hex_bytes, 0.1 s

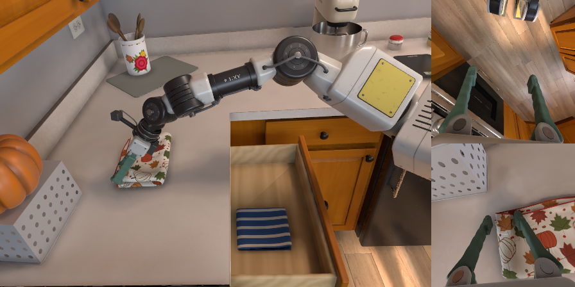R -331 603 680, -63 78 -4, 4 8 100, 54. L 445 659 199, 0 100 0, 68 0 -73, 124. Camera 1561, -5 61 79, 100 8 0

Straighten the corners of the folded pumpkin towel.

8477DE7AF800800800894800800800800800800000
